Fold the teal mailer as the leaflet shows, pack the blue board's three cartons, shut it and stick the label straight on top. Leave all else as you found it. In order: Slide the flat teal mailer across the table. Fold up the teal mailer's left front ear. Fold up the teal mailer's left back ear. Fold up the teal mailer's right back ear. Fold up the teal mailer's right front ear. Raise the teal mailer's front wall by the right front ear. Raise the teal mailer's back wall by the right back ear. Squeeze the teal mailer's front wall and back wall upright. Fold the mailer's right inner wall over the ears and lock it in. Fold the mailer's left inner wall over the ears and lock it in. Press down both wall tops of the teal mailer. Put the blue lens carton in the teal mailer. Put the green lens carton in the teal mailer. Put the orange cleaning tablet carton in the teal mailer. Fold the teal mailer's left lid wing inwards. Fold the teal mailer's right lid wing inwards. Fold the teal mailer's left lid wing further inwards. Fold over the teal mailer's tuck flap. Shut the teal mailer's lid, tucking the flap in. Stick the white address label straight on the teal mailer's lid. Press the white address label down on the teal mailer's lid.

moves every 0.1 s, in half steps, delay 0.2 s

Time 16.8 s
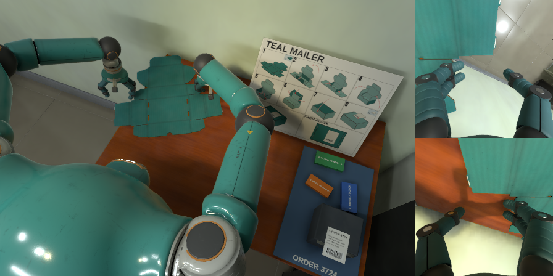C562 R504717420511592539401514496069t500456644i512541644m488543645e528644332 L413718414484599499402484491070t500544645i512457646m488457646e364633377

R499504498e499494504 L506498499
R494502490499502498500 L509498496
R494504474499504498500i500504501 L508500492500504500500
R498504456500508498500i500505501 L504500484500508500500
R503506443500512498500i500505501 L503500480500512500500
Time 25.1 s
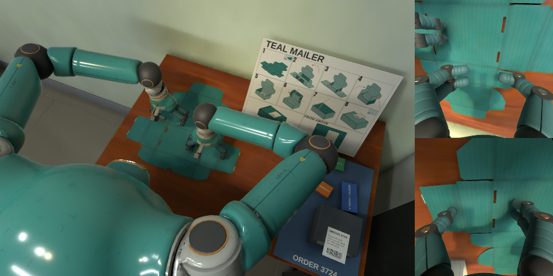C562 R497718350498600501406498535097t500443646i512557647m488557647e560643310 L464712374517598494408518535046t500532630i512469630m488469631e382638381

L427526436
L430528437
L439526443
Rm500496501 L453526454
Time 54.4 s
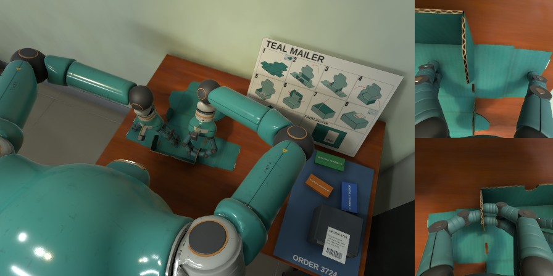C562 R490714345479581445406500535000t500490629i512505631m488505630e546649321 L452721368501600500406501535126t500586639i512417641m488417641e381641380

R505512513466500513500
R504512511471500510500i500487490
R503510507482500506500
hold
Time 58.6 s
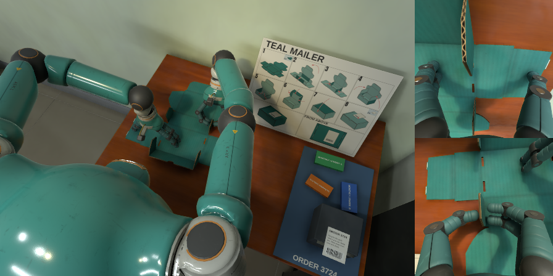C562 R501717375480583448407500536010t500484630i512512631m488512631e517647334 L452721368501600500406501535126t500586639i512417641m488417641e381641380

Rt500504500i500495500m500495500
Rt500504500
Rt500501499i500499499m500498499
R500502502t500507494i500494495m500493495
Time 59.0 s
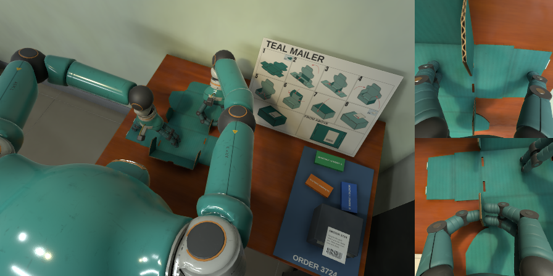C562 R501717375480583448407500536001t500489630i512506631m488507631e517647334 L452721368501600500406501535126t500586639i512417641m488417641e381641380

Rt500513490i500490492m500489491
Rt500515489i500488492m500487491
Rt500515490i500488493m500486492
Ri500487493
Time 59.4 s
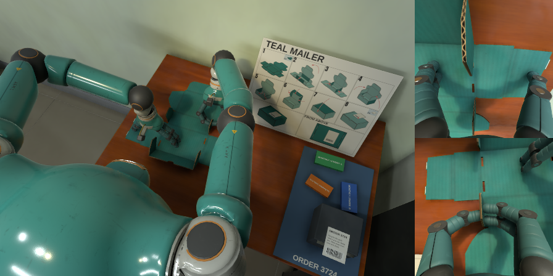C562 R501717375480583448407500536000t500490628i512505630m488506630e517647334 L452721368501600500406501535126t500586639i512417641m488417641e381641380

Rm500486491
Ri500487492
R504500501502500499500
R502498499510500494500
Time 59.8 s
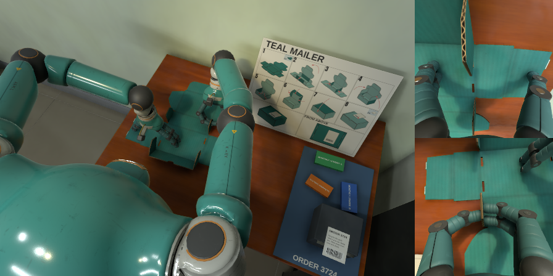C562 R501717375480583448407500535000t500491629i512505630m488505631e517647334 L452721368501600500406501535126t500586639i512417641m488417641e382641380

R503496497518500492500
R501494494523498491500e582476474
R501492494527498490500
R499490494532500487500
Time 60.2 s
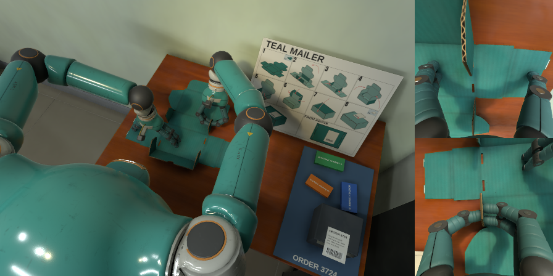C562 R501716375485589458406500535000t500491629i512505630m488505631e531644331 L452721368501600500406501535126t500586640i512417641m488417641e382641380

R500490492534500487500
R498492489534500487500
R498492489534500487500
R497492487534500485500
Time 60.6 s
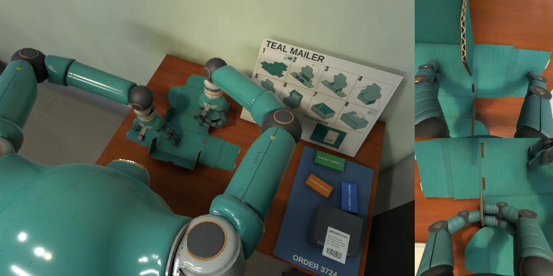C562 R500715373493598480406500534000t500490629i512505630m488505631e545640324 L452721368501600500406501535126t500586640i512417641m488417641e382641380

R497492487534500485500e534476479
R495494487534500487500e529478482
R495496487534500487500
R495496487534498487500
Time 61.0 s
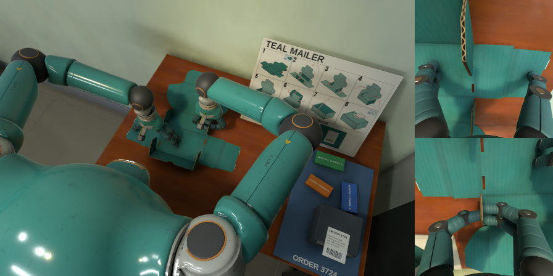C562 R500714371502600505406500535000t500490629i512505630m488505631e552635320 L452721368501600500407501536126t500586640i512416641m488416641e382641380

R495498487532498487500
R495500487532500487500
R495500485534500485500
R495502485534500485500
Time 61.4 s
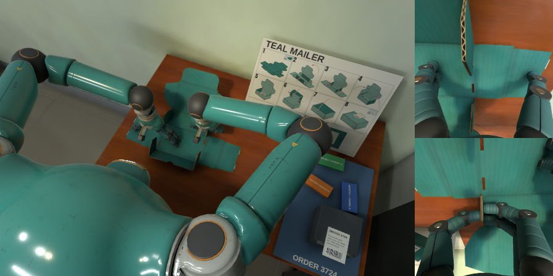C562 R499713369511595529406500534000t500490629i512505630m488505631e555635317 L452721368501600500407501536126t500586640i512416641m488416641e382641380

R495504487534498485500
R495506487532498487500
R494506488529500488500i500488493m500486489
R496504491523500489500
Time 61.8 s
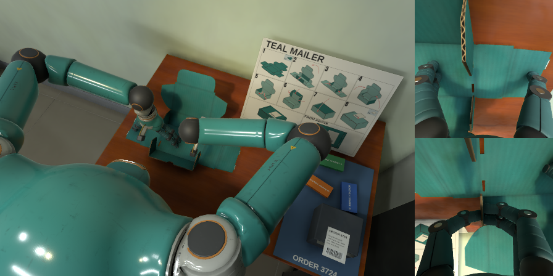C562 R498713366518584552406500534000t500490629i512505630m488505631e555640316 L452721368501600500407501536126t500586640i512416641m488416641e382641380

R497504495
hold
R500502502500500500500
hold
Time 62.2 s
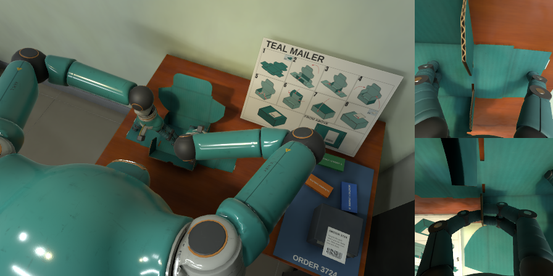C562 R497713365522577560406500534000t500490629i512505630m488505631e554644316 L452721368501600500407501536126t500586640i512416641m488416641e382641380

L494512499t500499500i500500499m500500499
L491492502t500506496i500493496m500493496
L488474506498494501500t500514488i500485490m500485490
L484458509495488497500t500516486i500483488m500483488
L475458509489482493500
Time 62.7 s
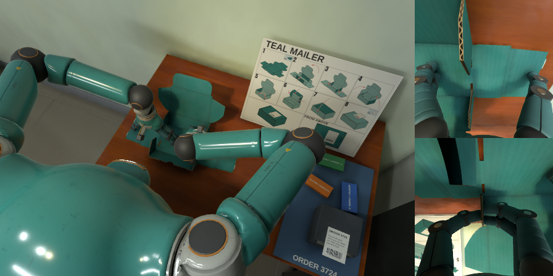C562 R497713365522577560406499534000t500490629i512505630m488505631e554644316 L451719368500600500406500534126t500590636i512410638m488410637e380640380

L467468511483476492500
L463476510480472489500
L463478510478472489500
L462480512478470489500e433480480
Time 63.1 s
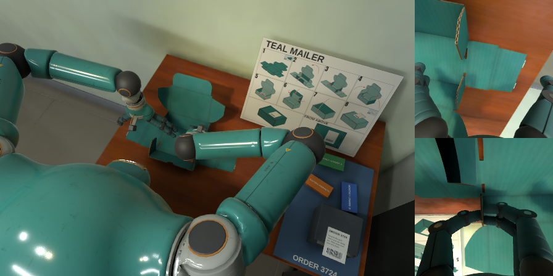C562 R497713365522577560406500534000t500490629i512505630m488505631e554644316 L445711370508599490402509518126t500601626i512401631m488401631e368635379

L464482512478470489500
L467482509478472489500
Ri500488494 L472486506478472489500
L476490505480470487500
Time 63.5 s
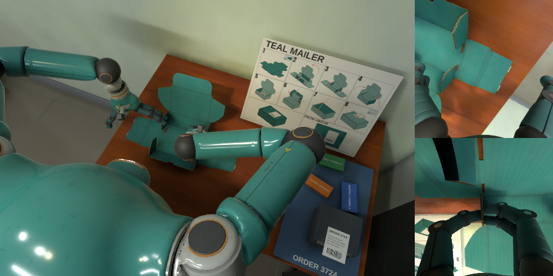C562 R497713365522577560406500534000t500490629i512505630m488505631e554644316 L437706372520595477402519494126t500601626i512401631m488401631e354632374

L483496502480472487500
L490498500478472489500
L496502499478470489500
L500504498480470489500
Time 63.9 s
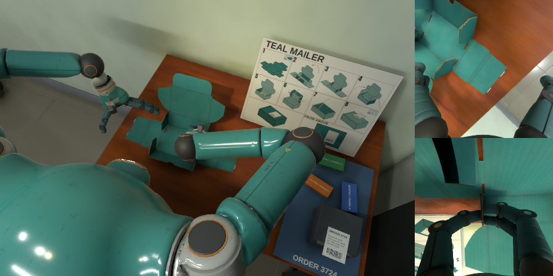C562 R497713365522577560406500534000t500490629i512505630m488505631e554644316 L433704372535589469408525470126t500601626i512401631m488401631e345632369

L503508495480472489500
L506510493480472487500
L510512492478472487500
L512514491478470489500
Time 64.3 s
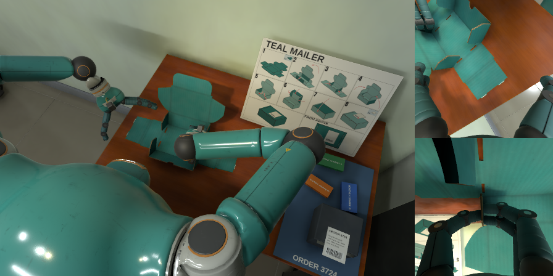C562 R497713365522577560406500534000t500490629i512505630m488505631e554644316 L434705371549580466419527447126t500601626i512401631m488401631e341634365

L512514491480470489500
L512512491480472487500e487514487
L513514489480472487500
L514514491480470489500
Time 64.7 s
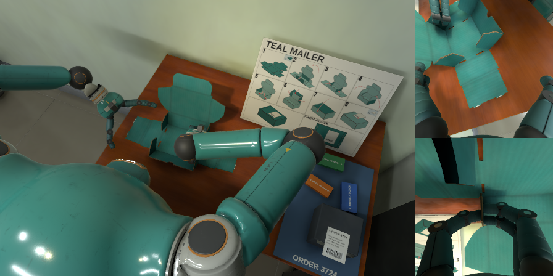C562 R497713365522577560406500534000t500490629i512505630m488505631e554644316 L437708369564569467436524427126t500601626i512401631m488401631e338638362

L515514489478470489500
L514512491478472487500
L513514489480472487500
Ri500489495m500486488 L514514491480472489500
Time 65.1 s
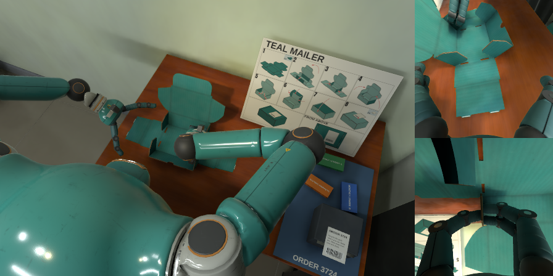C562 R497713365522577560406500534000t500490629i512505630m488505631e554644316 L441710367576558472455517412126t500601626i512401631m488401631e335643358

L515514489480470489500
L515512489480470487500
L513512489480472487500
L510510492484478490500
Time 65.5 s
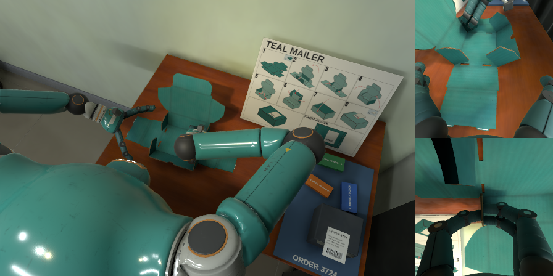C562 R497713365522577560406500534000t500490629i512505630m488505631e554644316 L444713365586547482476506403126t500601626i512401631m488401631e332650353

hold
hold
hold
L518514492
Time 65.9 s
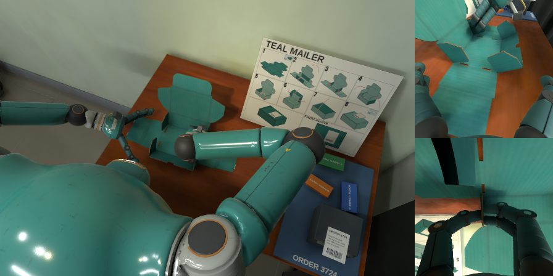C562 R497713365522577560406500534000t500490629i512505630m488505631e554644316 L446714365590542487486500401126t500601626i512401631m488401631e331655350

L538526486
L550524489
L548516497
L539506511500502502500
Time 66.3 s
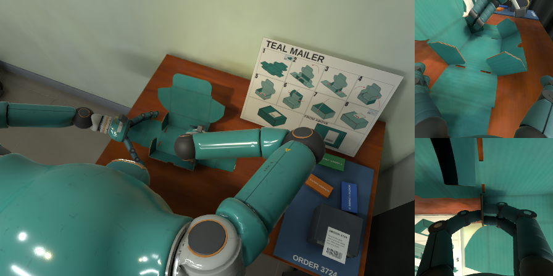C562 R497713365522577560406500534000t500490629i512505630m488505631e554644316 L452718363590542487486500401126t500601626i512401631m488401631e336659353

L526498522500506502500
L519496523500512500500
L521496517500518500500
L522498511500524500500
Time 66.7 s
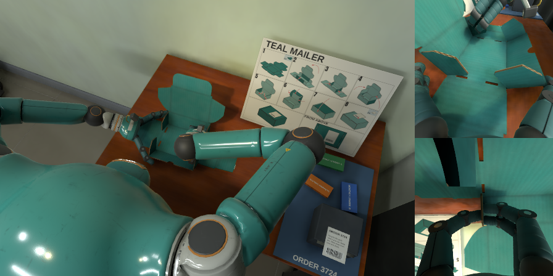C562 R497713365522577560406500535000t500490629i512505630m488505631e554644316 L459718366589543483481500402126t500601626i512401631m488401631e343661357

L521498505500526500500
L514500501500516500500t500501500
L504500501500506500500
L500500500t500501499i500496497
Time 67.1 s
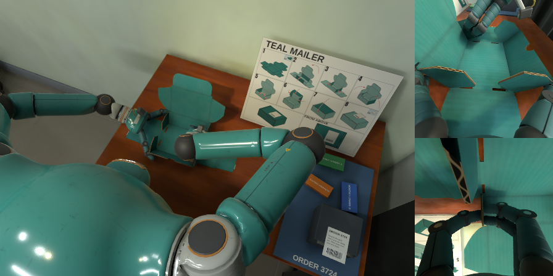C562 R498713365522577560406500535000t500490629i512505630m488505631e554644316 L462718367585543469466500406126t500602626i512401631m488401631e349662361

hold
Li500497498
hold
L500500502t500492507i500510506m500509506
L497498505t500488510i500514508m500513508
L496496509i500513508m500513508
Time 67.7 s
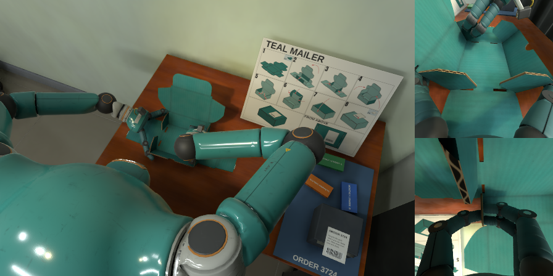C562 R497713365522577560406500534000t500490629i512505630m488505631e554644316 L462718367585542469465500406126t500602626i512398628m488401631e350663361

L500498510t500501499i500512508m500510506
L502500511i500511508m500512508
L503500513i500502501m500511507
L502498511i500496497m500511506e504494507
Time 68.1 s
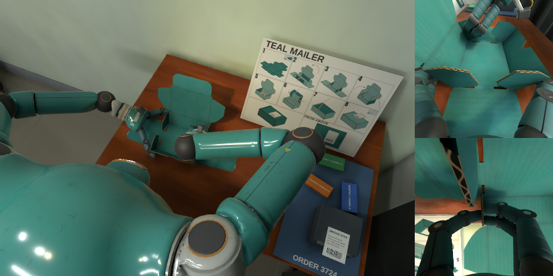C562 R498713365522577560406500535000t500490629i512505631m488505631e554644316 L462718369585542468465500406126t500596631i512413638m488415640e350662361

L502498509m500512503e504494507
L502500509t500491506i500510505m500506502e503496505
L502500509t500482512i500521510m500512504
L503500507t500474514i500528511m500517504
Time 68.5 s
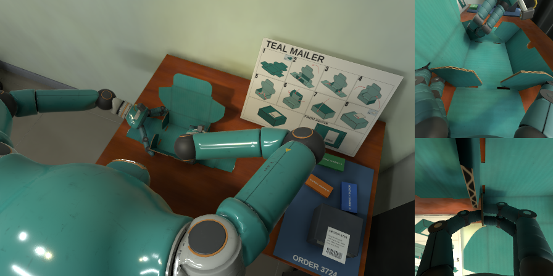C562 R497713365522577560406500535000t500490629i512505631m488505630e554644316 L462718371585542469465500406126t500600628i512412637m488429646e350662362

L503498505t500477511i500521507m500517504
R498500500 L504498501t500474511i500523507m500519503
Lt500479509i500520506m500515502
L505498497t500481508i500518505m500515501
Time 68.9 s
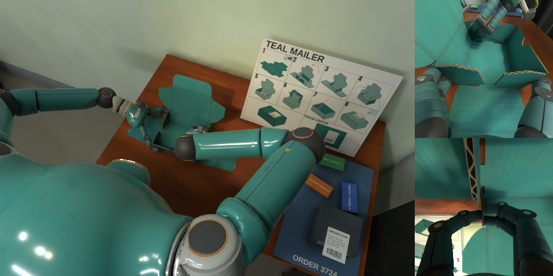C562 R498714365522577560406500535000t500490629i512505631m488505630e554644316 L462717372585542469465500406125t500580639i512433647m488444650e351661363

Ri500488492 L505500495t500479507i500516502m500517499
L506500493t500475508i500516499m500523497
L506500493t500481506i500512498m500521497
L505498495t500488505i500505498m500515498
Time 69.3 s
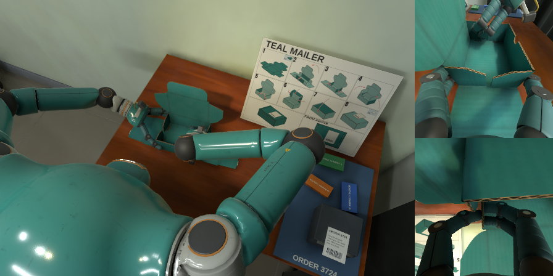C562 R498714365522577560406500535000t500490630i512505632m488504629e554644316 L462717372585542469466499406112t500573644i512443651m488445650e351661363

L507498497t500494503i500499499m500510500
Ri500488491m500487491 L507498497t500496502i500497499m500507500
L507498497t500496502i500495499m500504500
Lt500497502i500495499m500502500
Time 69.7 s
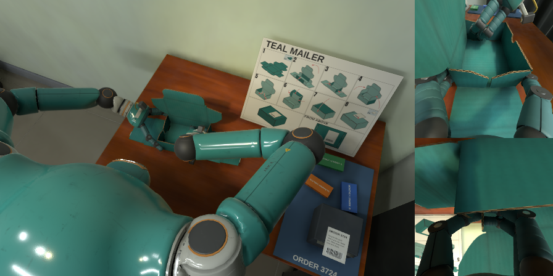C562 R498714365523577560406500535000t500490630i512505632m488504629e554644316 L463716371585543468465499406116t500577644i512444648m488445648e351661363

Lt500498501i500499500m500501500
Li500499500
Rm500488492 Lt500497502m500499500
Lt500497501
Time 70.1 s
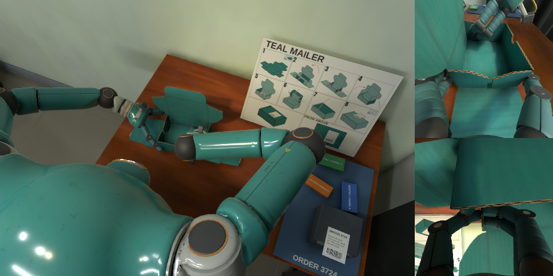C562 R498714365522577560406500535000t500490630i512505631m488504629e554644316 L463716371585543468465500406120t500579643i512440647m488444648e351661363

Lt500497501i500499499
Lm500499499
Li500498500m500499499
hold
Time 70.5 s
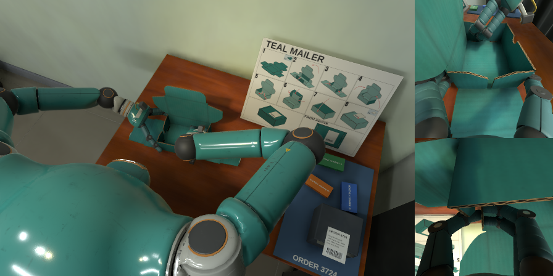C562 R498714365522577560406500535000t500490630i512505631m488504629e554644316 L463716371585543468465500406122t500580642i512439647m488443647e351661363

L504500501i500499500m500499500
Rt500516488i500488491m500488493 L508500502
L511500505t500492503i500495500m500490500
L514500503t500485504m500490500
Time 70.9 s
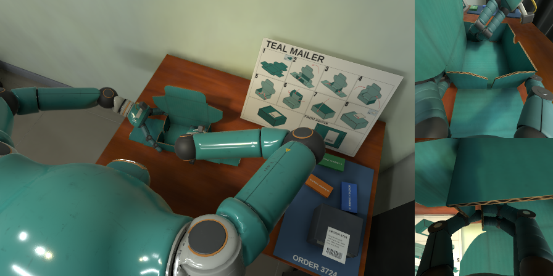C562 R498714365522577560406500535000t500490630i512505631m488504629e554644316 L464716371585542468465500406124t500581642i512438647m488442647e352661363

L512500503t500482505
Lt500483504
Rt500516487m500489493 Lt500485504
L504500501t500490502
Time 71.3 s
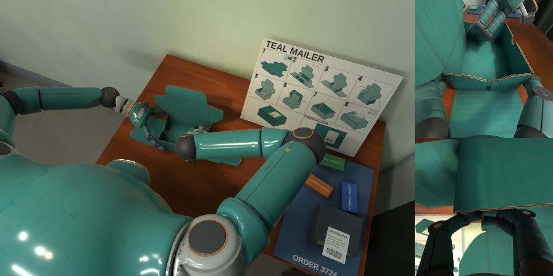C562 R498714365522577560406500535000t500489630i512505631m488504629e554644316 L465716371585542468465500406121t500569645i512431647m488432647e353662364

R500500500500500500500 L500500500500500500500i500501500
Lt500494502i500502500
Lt500496502
Ri500488490m500489494 Lt500497502i500503501
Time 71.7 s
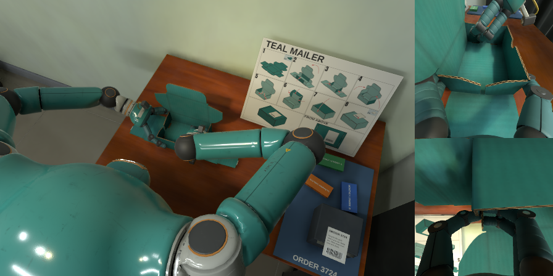C562 R498714365523577560406500535000t500490630i512504631m488504629e554644316 L465716371585542467464499407117t500565646i512430646m488432647e353662364

Lt500498501i500503501
Lt500498501
R495498497500498500500 L500498502502496500500t500498501i500504502
R493496496 Lt500499501
Ri500487490m500490495 L504498501
L508500502t500498501i500504501
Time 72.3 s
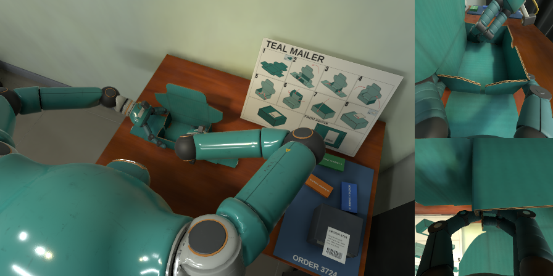C562 R498714365523577560406500535000t500489630i512504631m488504629e554644316 L465716371585543469465500406119t500567646i512431646m488432647e352661364

L508500502
Lt500497501
hold
hold
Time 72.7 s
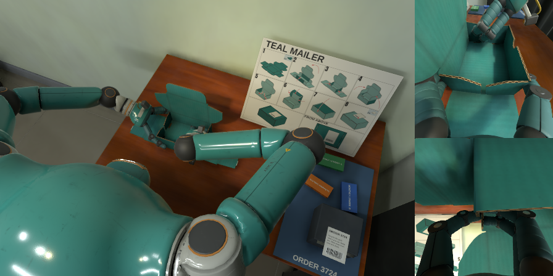C562 R498713365523577560406500535000t500489630i512504631m488504629e554644316 L465716372585543469465500406120t500569646i512433647m488432647e353661364

R494496501t500511492i500491494m500494497 Lt500499500i500501500m500506500
Rt500503498i500498498m500498499 Lm500505500
R494494501t500499500i500501500m500501500 Lt500490503i500507502m500506502
R496492499500498502500t500498500i500502500m500503500 L504500499t500479504i500514503m500510503
R499484496492498508500t500497499i500503499m500504500 Lt500473504i500519503m500516503
R503476495484496517500t500496499i500506499m500507500 Lt500478503m500518503
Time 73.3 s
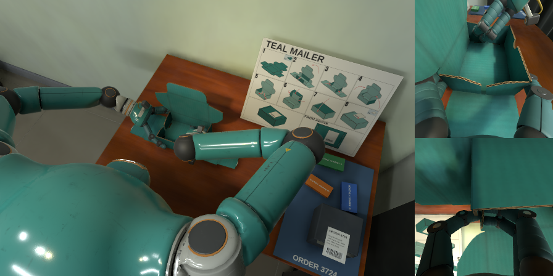C562 R497713365522577560406500535001t500487630i512506632m488504630e554644316 L466715372585543469466500406115t500568646i512434647m488436647e353661364

R506468493479496522500t500488500i500517499m500515501 Lt500479502i500517502m500521502
R509468488478496526500t500481500i500526498m500518501
R517474481477496528500t500486501i500519499m500519501
R528480476477496528500i500510499
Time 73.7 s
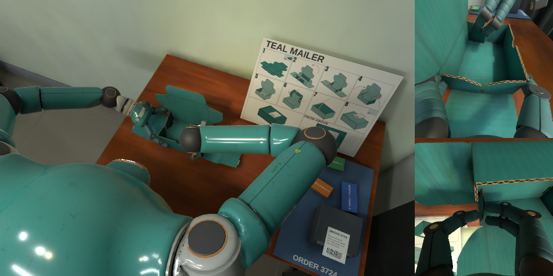C562 R498708363511586551406493533019t500479630i512516631m488514630e561635310 L466716372585543469466500406109t500563647i512438647m488437648e353661364

R538488470479496528500i500501500m500507500
R547496464481496528500 L500498500
R551500458481496528500 L500486500500500498500
R553500457481496528500t500501499 L500470500499500498500
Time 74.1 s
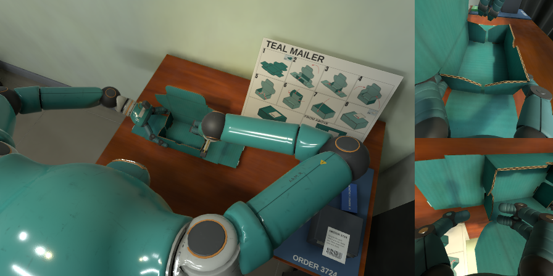C562 R504704357491593536408479532045t500468631i512530630m488529631e572628296 L466716372585543469466500406109t500564646i512438647m488437648e353661364

R551502458481496528500 L498464500499500498500
R550508460483496529500 L498468500499500498500
R543532467486498524500e512498458 L500480500
R531554474490498516500
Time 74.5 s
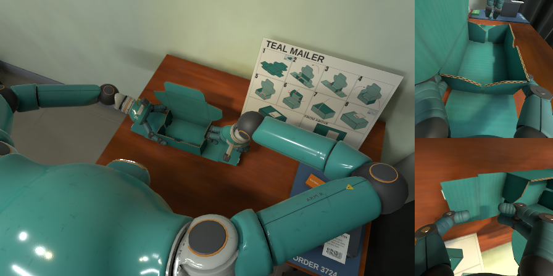C562 R515704348471593523413464533044t500469630i512530630m488530631e578623280 L466710372586541469466500406109t500564646i512438647m488437648e351658365

R518560486494498509500
R508548494
R500528498
R500510500498500500500
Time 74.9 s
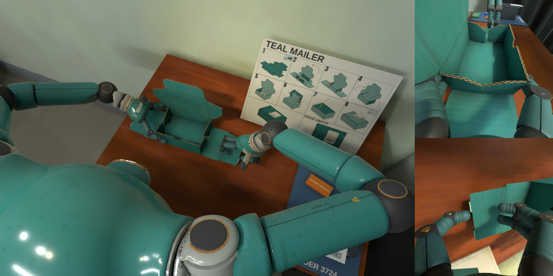C562 R521715344461590517416457535044t500469630i512530630m488530631e579627278 L466708372586541469466500406109t500564646i512438647m488437648e351658365

hold
hold
hold
hold
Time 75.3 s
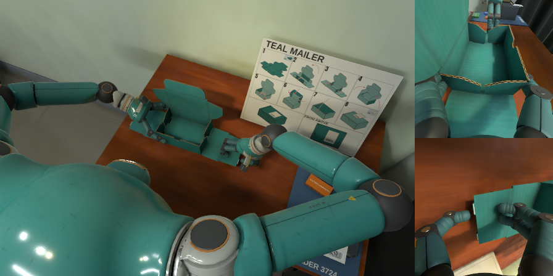C562 R521717344461591516416458535044t500469630i512530630m488530631e579628278 L466708372586541469466500406109t500564646i512438647m488437648e351658365

R498498500 L500498500
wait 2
L500498500
hold
L500498500500500498500
R493500503 L500500500
R479502510
